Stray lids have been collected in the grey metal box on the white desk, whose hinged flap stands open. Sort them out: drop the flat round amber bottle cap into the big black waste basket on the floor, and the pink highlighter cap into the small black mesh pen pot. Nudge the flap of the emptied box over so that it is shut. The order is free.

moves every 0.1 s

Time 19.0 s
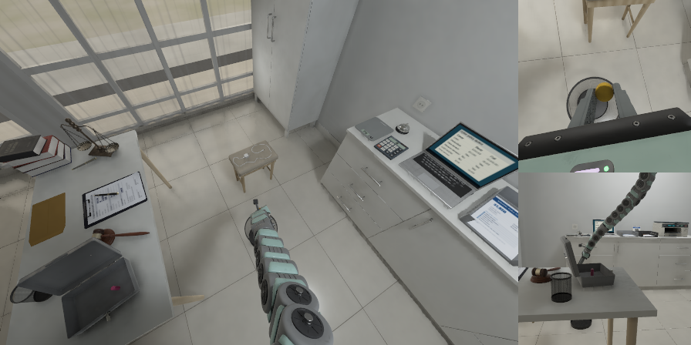C557 R499778353499587550585475546031e506673279

R500527499e498518509
R500522500e499519504
R501520501e500520502
R500521501e500520502
R500522501e500521501
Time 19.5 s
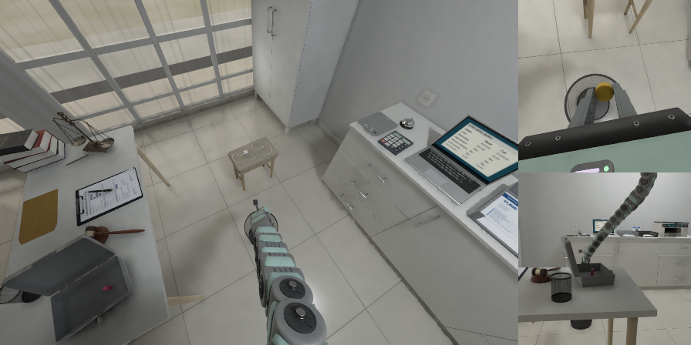C557 R499779353499587550585475546031e506672281

R500522500e500522500
R500521499e500523498
R500520500e501522498
R500521500e500522500
R500521501e501522499
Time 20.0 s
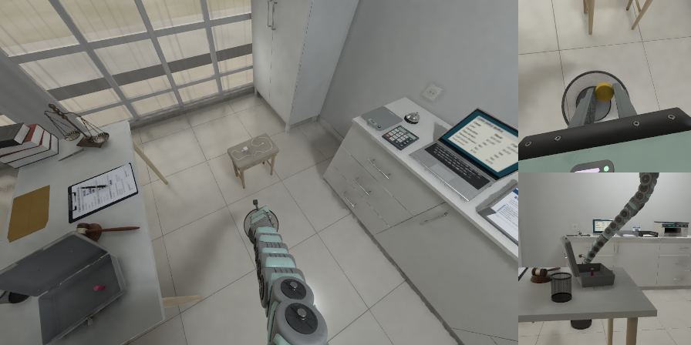C557 R499779353499587550585475546031e506672281

R500521501e501523498
R501523500e500522502
R500522500e500522499
R500522501e499521502
R501522500e500521501
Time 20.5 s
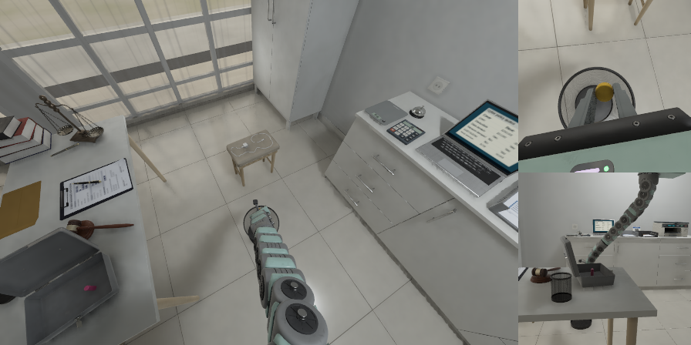C557 R499779353499587550585475546031e506672281

R500522501e500522501
R500522500e500523498
R500522499e500522499
R500520500e501522498
R500521501e501522499
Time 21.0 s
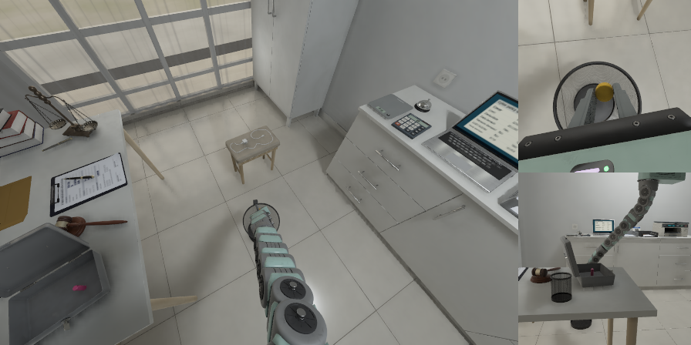C557 R499779353499587550585475546031e506672280

R501520500e501525495
R499517500e501525491
R500513499e501521491
R500509499e500513495
Re500505499
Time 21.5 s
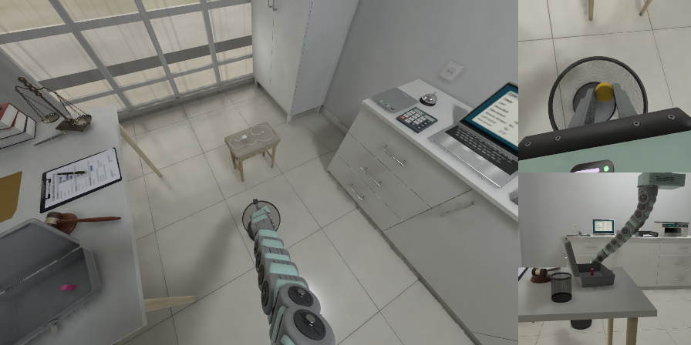C557 R499777352499587549585475546031e506674278

R500500501
hold
hold
hold
R500500501500500500513
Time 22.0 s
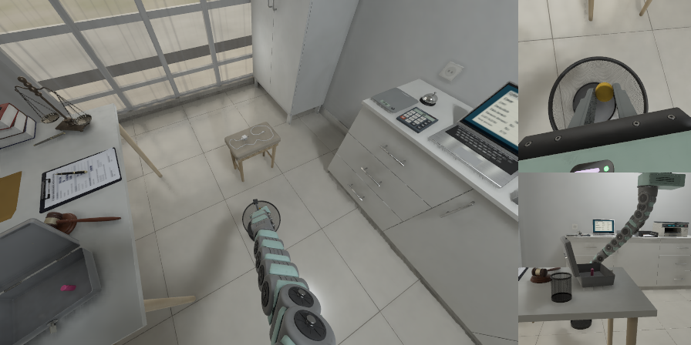C557 R499777353499587550585475546031e506674277

hold
hold
hold
hold
hold
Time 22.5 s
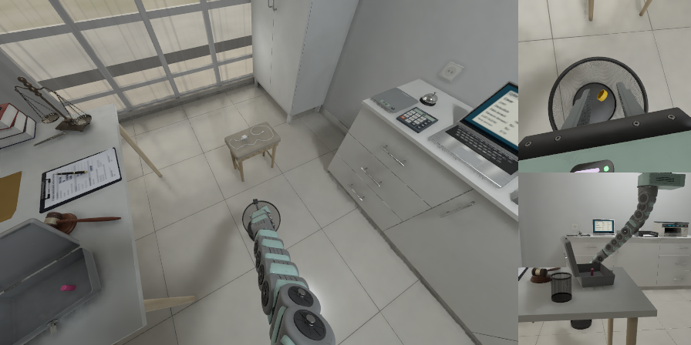C557 R499777353499587550585475546044e506673278

hold
hold
hold
R500498500e500498500
R500494500e500494500
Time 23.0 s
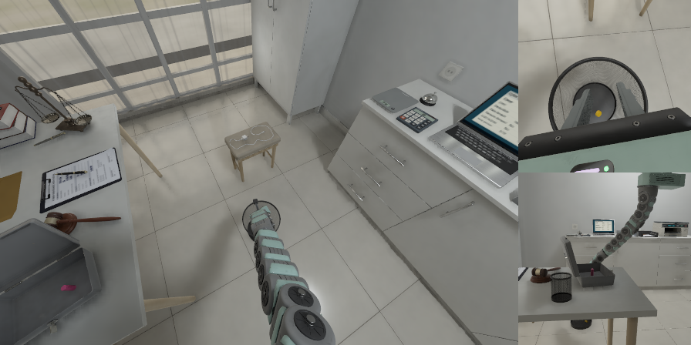C557 R499777353499587550585475546044e506674278

R500489500e500489500
R500485500e500484500
R500481500e500482499
R500477500e500482495
R501476499e499483493
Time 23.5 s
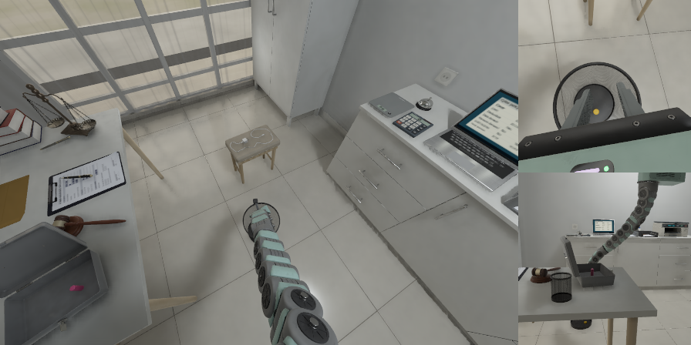C557 R499775353499587550585475546044e506675276

R500478499e499481496
R499481499e500481499
R500482500e500481501
R500481499e500481499
R500482500e500481500
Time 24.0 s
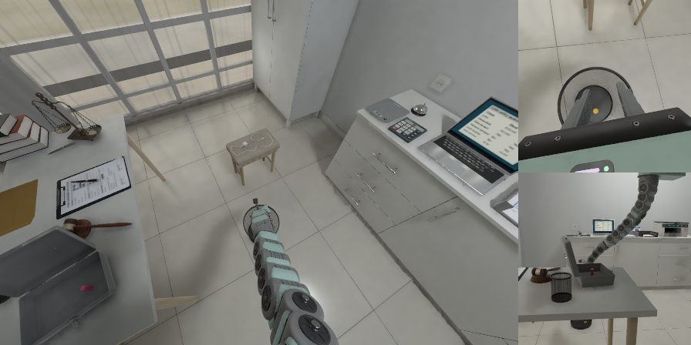C557 R499775353499587550585475546044e506675275

R500481499e500481500
R500480500e500480500
R500481500e500480501
R500482500e500480501
R500479500e500480499
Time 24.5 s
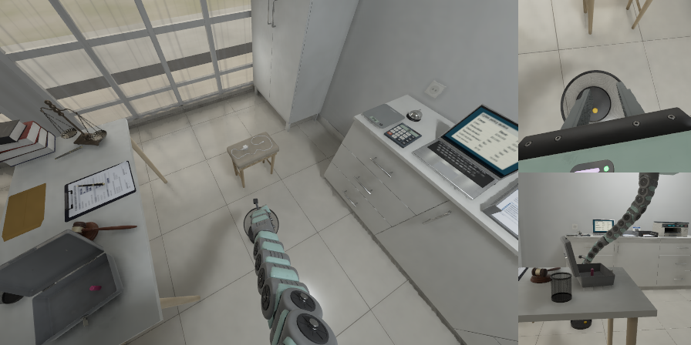C557 R499776353499587550585475546044e506675276

R499479499e500480499
R500480500e500481499
R500482500e500482501
R500482500e500481502
R500480500e500480500
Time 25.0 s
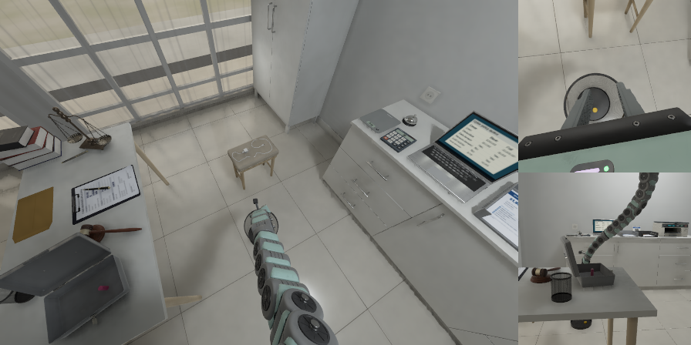C557 R499775353499587550585475546044e506675275

R500480500e500480500
R500481500e500480501
R500480500e500480500
R500479500e500480500
R500481499e500480500
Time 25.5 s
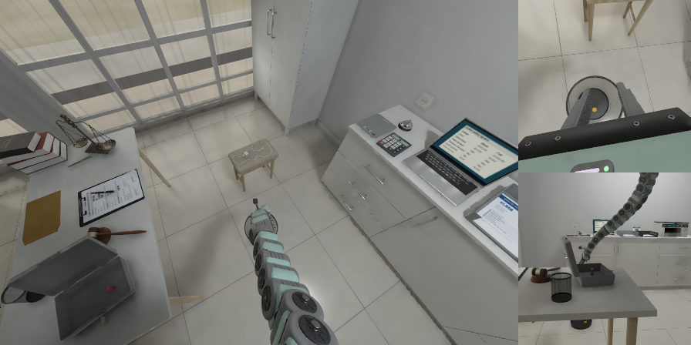C557 R499775353499587550585475546044e506675275

R500480500e500480500
R500480500e501480501
R500482500e501481501
R500484500e500483501
R499482500e499483500
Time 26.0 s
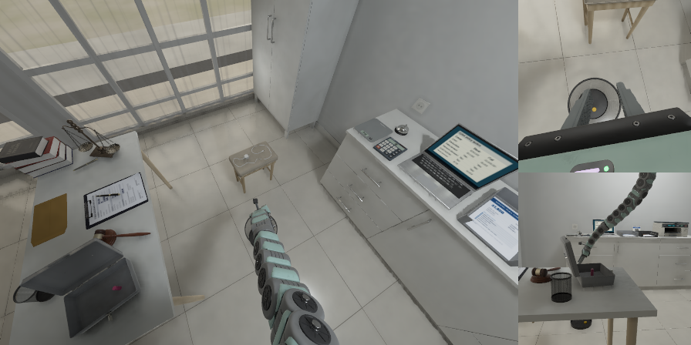C557 R499775353499587550585475546044e506675276

R500481500e500481500
R501482500e500481501
R500484500e501480504
R500488500e501480508
R500492500e500487506
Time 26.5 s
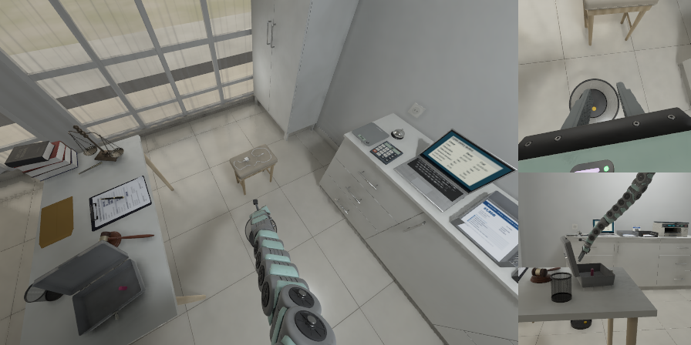C557 R499777352499587550585475546044e506675277

Re500494502
hold
hold
hold
hold
R494494494497500498500
